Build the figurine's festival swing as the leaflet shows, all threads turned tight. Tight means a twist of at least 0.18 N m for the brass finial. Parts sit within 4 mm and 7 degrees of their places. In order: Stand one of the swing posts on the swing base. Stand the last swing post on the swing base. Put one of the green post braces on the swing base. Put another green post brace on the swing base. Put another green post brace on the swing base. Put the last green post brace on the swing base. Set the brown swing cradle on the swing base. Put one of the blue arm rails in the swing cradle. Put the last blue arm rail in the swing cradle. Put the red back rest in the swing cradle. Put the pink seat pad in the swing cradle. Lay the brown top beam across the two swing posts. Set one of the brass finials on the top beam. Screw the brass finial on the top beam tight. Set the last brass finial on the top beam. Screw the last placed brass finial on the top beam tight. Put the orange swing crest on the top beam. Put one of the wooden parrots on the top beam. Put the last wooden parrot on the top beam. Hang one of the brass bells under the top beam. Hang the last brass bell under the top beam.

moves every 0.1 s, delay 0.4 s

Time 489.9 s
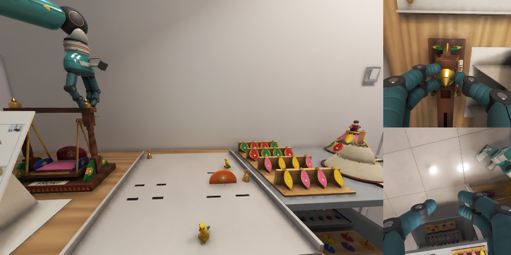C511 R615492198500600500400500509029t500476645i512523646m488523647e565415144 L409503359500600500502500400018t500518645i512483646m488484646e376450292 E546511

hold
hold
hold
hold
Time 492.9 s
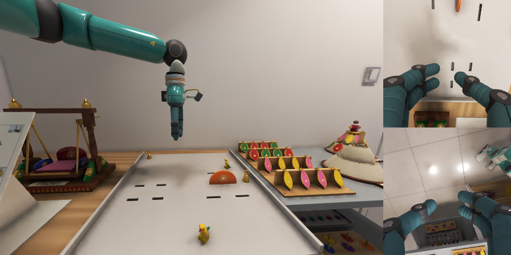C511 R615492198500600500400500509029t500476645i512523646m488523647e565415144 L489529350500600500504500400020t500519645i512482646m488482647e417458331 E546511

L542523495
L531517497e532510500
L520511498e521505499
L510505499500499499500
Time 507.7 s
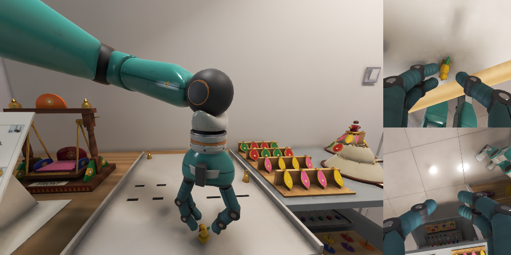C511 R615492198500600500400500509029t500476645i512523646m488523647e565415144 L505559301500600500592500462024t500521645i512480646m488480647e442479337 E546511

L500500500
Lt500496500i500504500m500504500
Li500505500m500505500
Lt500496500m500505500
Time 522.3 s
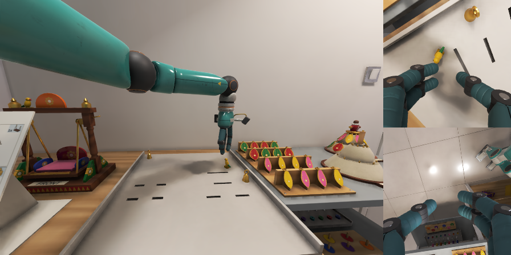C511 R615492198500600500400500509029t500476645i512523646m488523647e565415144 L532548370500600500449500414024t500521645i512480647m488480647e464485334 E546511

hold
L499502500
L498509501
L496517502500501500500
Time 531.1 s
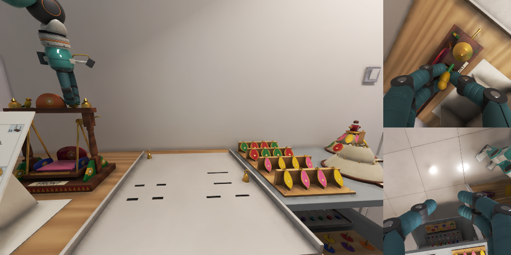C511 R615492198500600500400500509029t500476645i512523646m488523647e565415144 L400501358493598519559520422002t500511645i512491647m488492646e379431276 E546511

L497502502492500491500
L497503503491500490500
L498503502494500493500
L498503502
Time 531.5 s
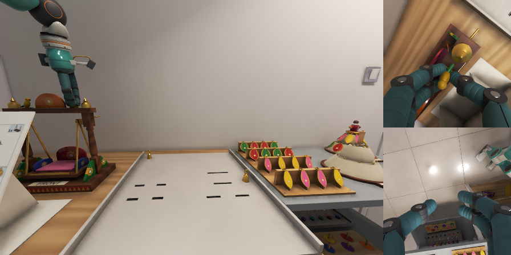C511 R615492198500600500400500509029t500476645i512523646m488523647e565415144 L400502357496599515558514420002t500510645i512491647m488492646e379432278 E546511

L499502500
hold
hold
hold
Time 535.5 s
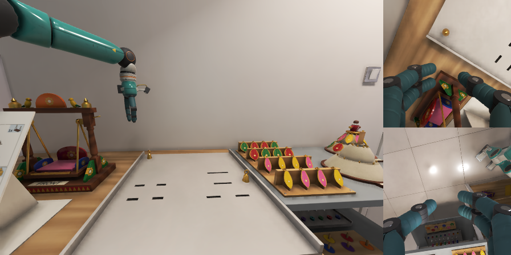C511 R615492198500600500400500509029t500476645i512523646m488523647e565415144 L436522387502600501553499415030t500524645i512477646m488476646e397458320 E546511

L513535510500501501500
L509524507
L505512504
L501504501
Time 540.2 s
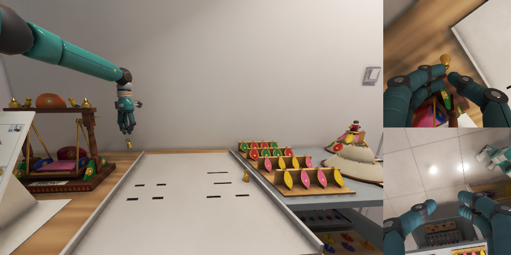C511 R615492198500600500400500509029t500476645i512523646m488523647e565415144 L423533393500600500585500447000t500508643i512491645m488490645e399465324 E546511

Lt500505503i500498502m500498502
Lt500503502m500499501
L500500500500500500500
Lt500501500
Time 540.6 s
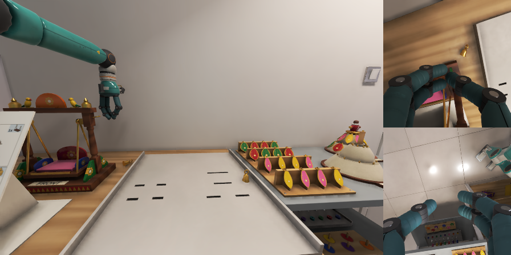C511 R615492198500600500400500509029t500476645i512523646m488523647e565415144 L409517392500600500596500472000t500508644i512491645m488491645e395458319 E546511

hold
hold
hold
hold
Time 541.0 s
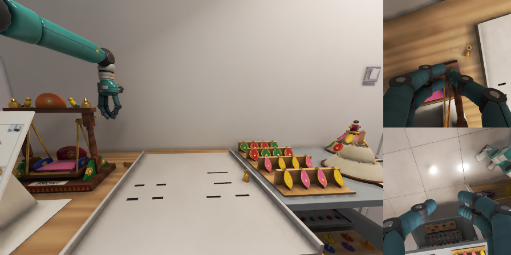C511 R615492198500600500400500509029t500476645i512523646m488523647e565415144 L409517392500600500596500473004t500511646i512490647m488490647e395457319 E546511

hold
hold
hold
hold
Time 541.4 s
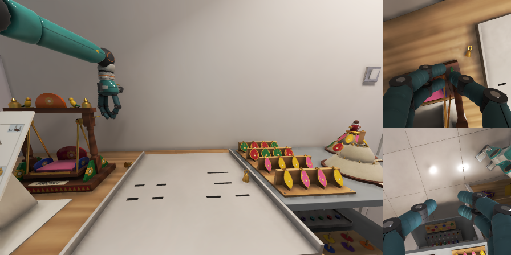C511 R615492198500600500400500509029t500476645i512523646m488523647e565415144 L409517392500600500596500472004t500511645i512490647m488490647e395457319 E546511

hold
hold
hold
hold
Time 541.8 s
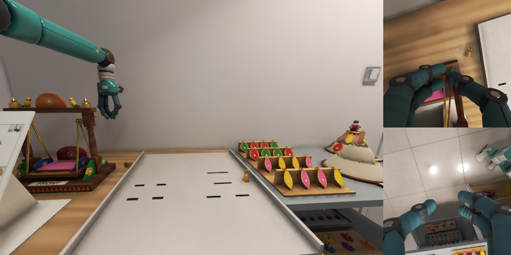C511 R615492198500600500400500509029t500476645i512523646m488523647e565415144 L409517392500600500596500472004t500511645i512490647m488490647e395457319 E546511

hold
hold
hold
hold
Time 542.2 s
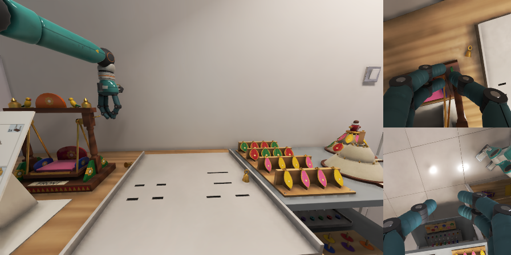C511 R615492198500600500400500509029t500476645i512523646m488523647e565415144 L409517392500600500596500472004t500511645i512490647m488490647e395457319 E546511

hold
L508503500499505500500t500504500i500496500m500496500
L517507499498511499500t500512500i500488500m500488500
L523510499498515499500
L525511498498516499500
L526513497497517499500
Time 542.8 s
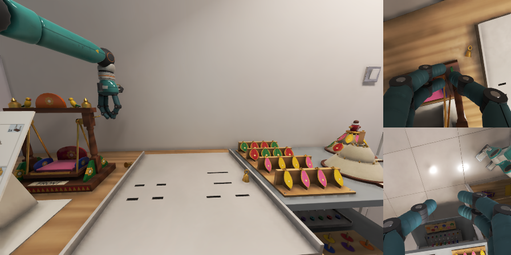C511 R615492198500600500400500509029t500476645i512523646m488523647e565415144 L409517392500600500596500472004t500511645i512490647m488490647e395457319 E546511

L526516497497517500500
L523520496498514500500
L518525495498512499500
L510529493498508499500
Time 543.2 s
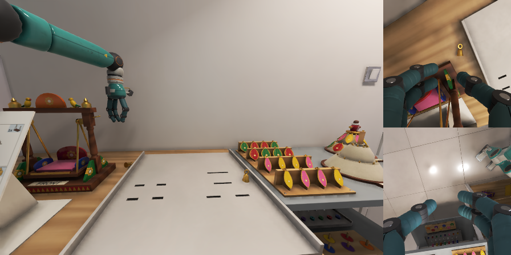C511 R615492198500600500400500509029t500476645i512523646m488523647e565415144 L419521391501600497587498452026t500522645i512479647m488479647e397460321 E546511

L503530492
L499530492500501500500
L498530492
L498530492
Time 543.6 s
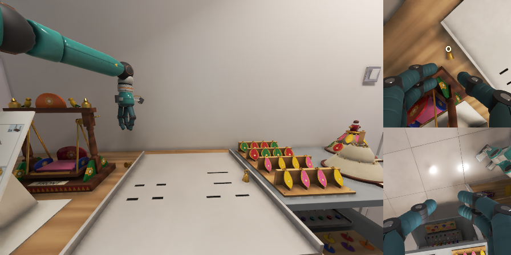C511 R615492198500600500400500509029t500476645i512523646m488523647e565415144 L428531389500600493576495435028t500523645i512478647m488478647e400465324 E546511

L498529492
L498525493
L499519495
L499510497
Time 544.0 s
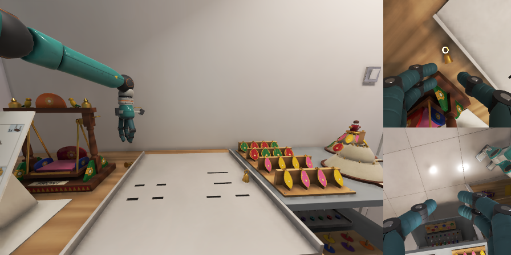C511 R615492198500600500400500509029t500476645i512523646m488523647e565415144 L428544386500600492575495434028t500523645i512478647m488478647e399467324 E546511

hold
hold
hold
hold
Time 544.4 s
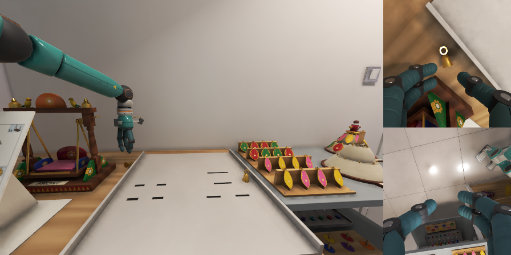C511 R615492198500600500400500509029t500476645i512523646m488523647e565415144 L427553383500600492575495434028t500523645i512478647m488478647e398470323 E546511

Le502497501
Le504493501
Le505490501
hold
Le505494502
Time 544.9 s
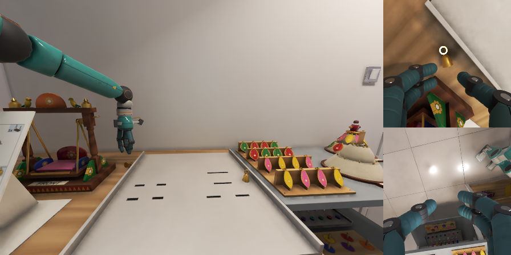C511 R615492198500600500400500509029t500476645i512523646m488523647e565415144 L427554383500600493575495434028t500523645i512478647m488478647e398470323 E546511

hold
Le504492500
hold
Le505493502
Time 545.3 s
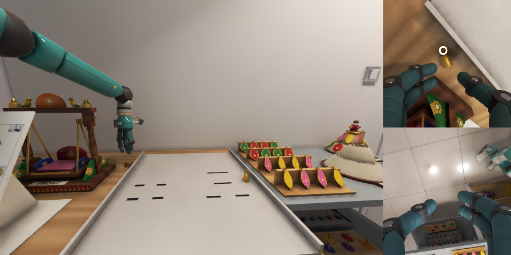C511 R615492198500600500400500509029t500476645i512523646m488523647e565415144 L427554383500600492575495434028t500523645i512478647m488478647e399467324 E546511

hold
L501500501e505494502
Le505493502
hold
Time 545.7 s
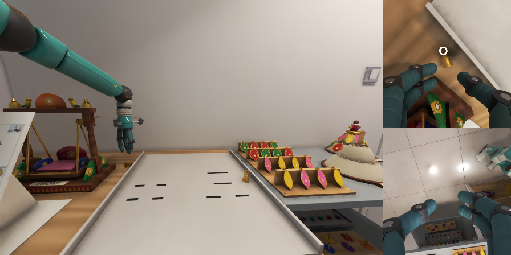C511 R615492198500600500400500509029t500476645i512523646m488523647e565415144 L427553383500600493575495434028t500523645i512478647m488478647e401464324 E546511

Le505494502
Le506492502
Le507491502
Le507494503
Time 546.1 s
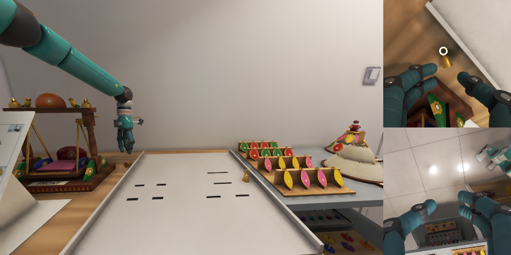C511 R615492198500600500400500508029t500476645i512523646m488523647e565415144 L427553384500600493575495434028t500523645i512478647m488478647e403461325 E546511

L500500500e506493502
Le508493503
Le509492503
hold
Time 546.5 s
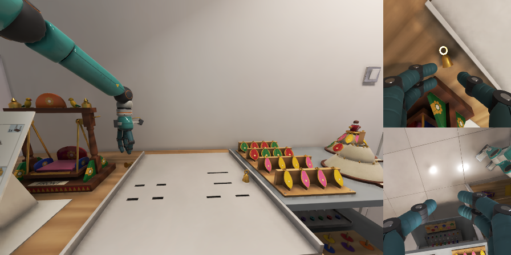C511 R615492198500600500400500509029t500476645i512523646m488523647e566415144 L427554383500600493575495434028t500523645i512478647m488478647e405459326 E546511

hold
hold
L500508500500497500500
L499516500500493500500
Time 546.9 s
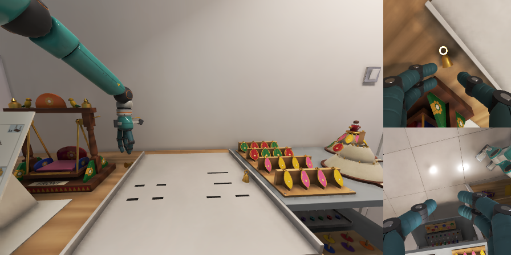C511 R615492198500600500400500509029t500476645i512523646m488523647e565415144 L427553383500600493575495434028t500523645i512478647m488478647e409456327 E546511

L499520501500492500500e504512505
L499519501500493500500e501515505
L499518500500496500500e501512503
L500515500e501512504
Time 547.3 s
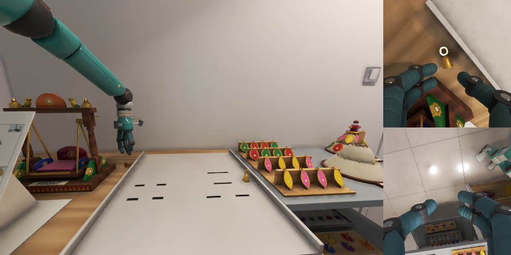C511 R615492198500600500400500509029t500476645i512523646m488523647e566415144 L427556383500600493577495436028t500523645i512478647m488478647e410456327 E546511

L500513500
L499512500500499500500
L500510500
L501507500e499505500
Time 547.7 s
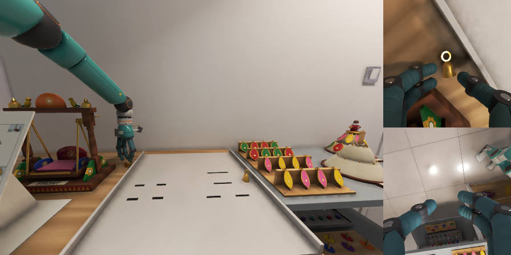C511 R614492198500600500400500509029t500476645i512523646m488523647e566415144 L427564384501600492582495443028t500523645i512478647m488478647e411461329 E546511

hold
L499501500
hold
hold
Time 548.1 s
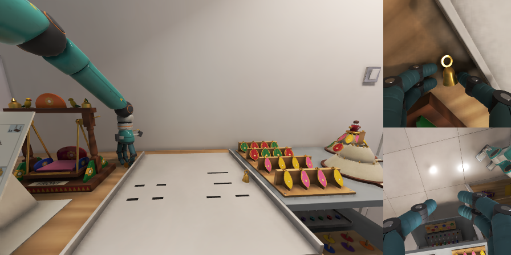C511 R615492198500600500400500509029t500476645i512523646m488523647e566415144 L427569384501600492582495443028t500523645i512478647m488478647e412465330 E546511

hold
L500502500
L500503500i500499500
L500500500
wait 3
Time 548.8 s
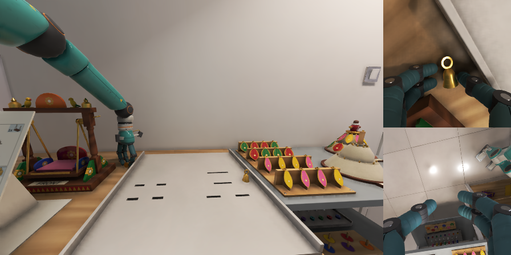C511 R615492198500600500400500509029t500476645i512523646m488523647e566415144 L427569384501600493582495443027t500523645i512479646m488478647e412465330 E546511

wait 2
Lt500496500i500503500m500504500
Lt500495500i500510500m500505500
Lt500495500i500506500m500505500
Lt500495500i500505500m500505500
Lt500495500i500504500m500505500
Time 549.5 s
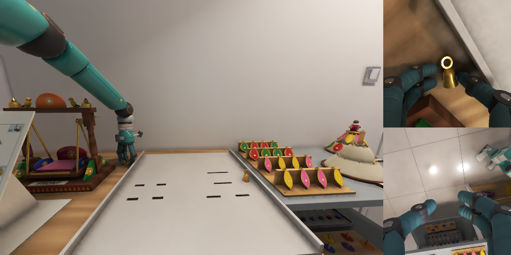C511 R615492198500600500400500509029t500476645i512523646m488523647e566415144 L427569384501600492582495443028t500523645i512478646m488478647e412465330 E546511

Lt500499500i500501500m500501500
Lt500496498i500503499m500503498
L500500500t500493497i500505498m500505498
hold
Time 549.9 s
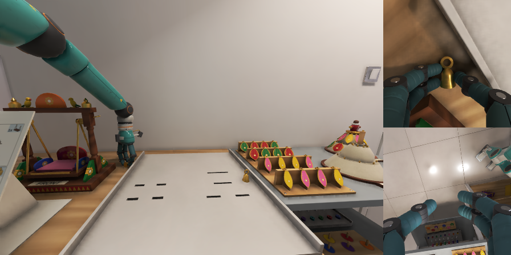C511 R615492198500600500400500509029t500476645i512523646m488523647e566415144 L427569384501600492582495443016t500517646i512485647m488484647e412465330 E546511

Lt500493497i500505498m500507498
Le495503498
hold
hold
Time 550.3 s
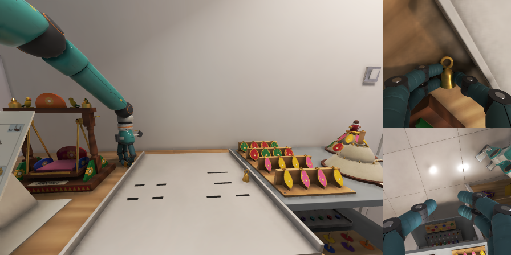C511 R615492198500600500400500509029t500476645i512523646m488523647e566415144 L427569384501600492582495443014t500516645i512486646m488484646e412465330 E546511

hold
hold
hold
hold
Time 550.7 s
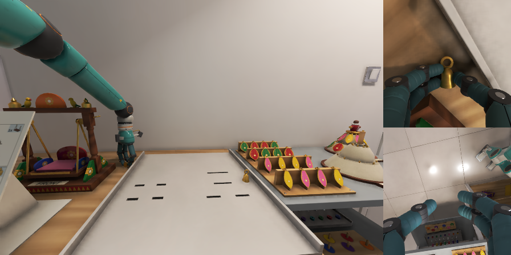C511 R615492198500600500400500509029t500476645i512523646m488523647e566415144 L427569384501600493582495443013t500516645i512487646m488484647e410466330 E546511

hold
L500498500
L500496500
L500494500
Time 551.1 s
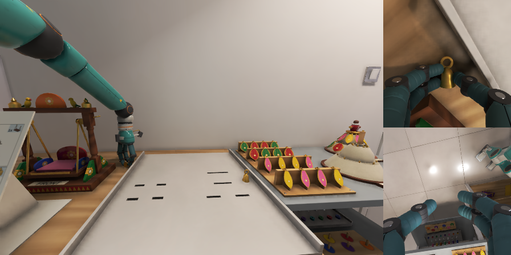C511 R615492198500600500400500509029t500476645i512523646m488523647e566415144 L427569384501600492582495443013t500516645i512487646m488484647e410466330 E546511

L501492500
L501488500
L501484500
L501482500
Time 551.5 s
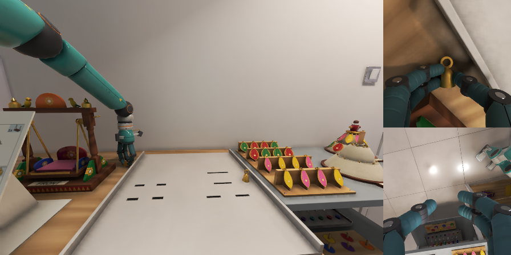C511 R615492198500600500400500509029t500476645i512523646m488523647e566415144 L427568384501600492582495443012t500516645i512488645m488484647e410466330 E546511

L501482500
L502483500
L501485500i500502500
L501491500
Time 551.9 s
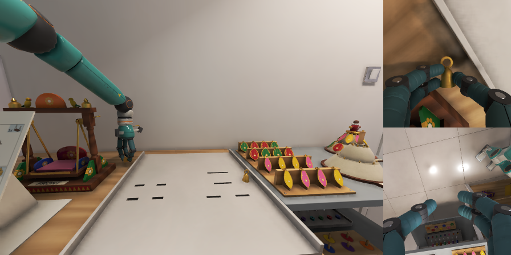C511 R615492198500600500400500509029t500476645i512523646m488523647e566415144 L427562384501600493582495443012t500516645i512488645m488484647e408463328 E546511

hold
hold
L508497501
L517493501501500500500t500496499i500501500m500506498
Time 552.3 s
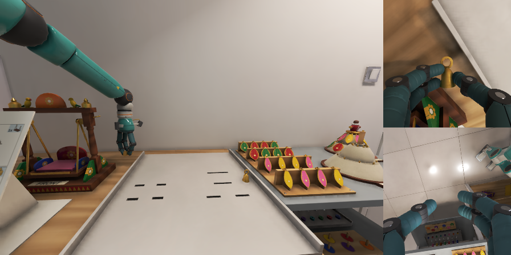C511 R615492198500600500400500509029t500476645i512523646m488523647e566415144 L428555384501600493582495443012t500516645i512488646m488484647e406461326 E546511

L523493501504498500500
L523495500507496500500
L521496500510494500500
L517498500511494500500
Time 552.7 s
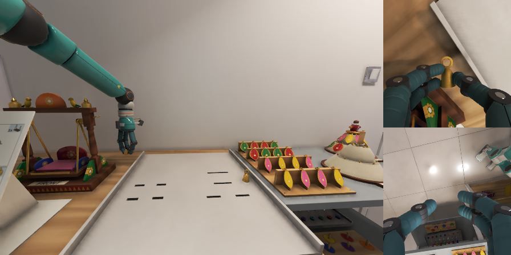C511 R615492198500600500400500509029t500476645i512523646m488523647e566415144 L430554384501600493582495443012t500515645i512488646m488484647e406460326 E546511

L515499500511494500500
L515500500512493500500
L515500500512493500500
L515500499511493500500
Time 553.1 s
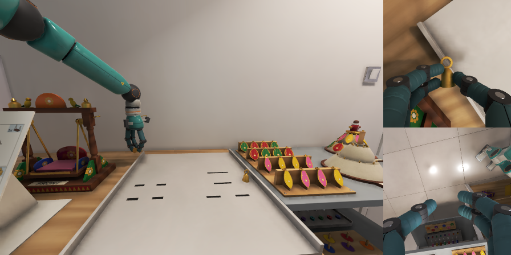C511 R615492198500600500400500509029t500476645i512523646m488523647e566415144 L439552384501600504586501449013t500516645i512488646m488484647e405458325 E546511

L514500500511493500500
L514501500512493500500
L515501500512493500500e506498502
L515500500512493500500e508498504
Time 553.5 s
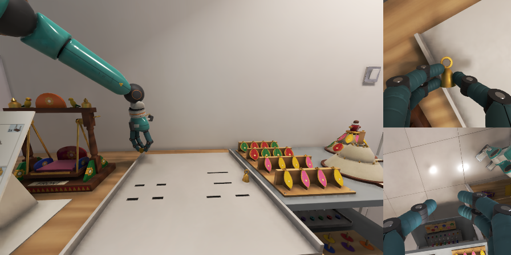C511 R615492198500600500400500509029t500476645i512523646m488523647e566415144 L445552385499598521590510458013t500516645i512488646m488484647e403457324 E546511

L515499500512494500500e509499506
L514502500511493500500
L515501500511493500500
L515500500512493500500
